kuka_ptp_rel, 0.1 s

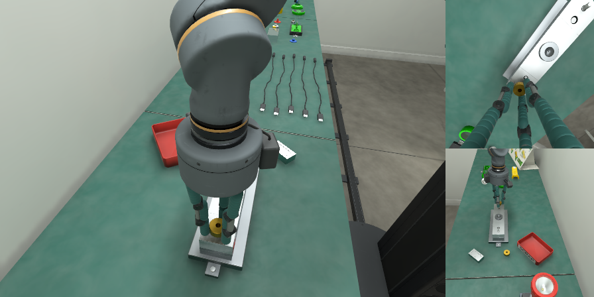R joints -13 -31 64 81 -10 40 -137, 527 336 87, 0 0 -100, -16 -99 0, 28. Torso joints 864. Camera 472 563 462, 16 -73 -66, -97 -24 2

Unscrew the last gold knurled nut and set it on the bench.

PTP_REL {A1 0.00, A2 -0.01, A3 0.42, A4 -1.18, A5 -0.32, A6 1.43, A7 -8.05}
GRIP(19.9)
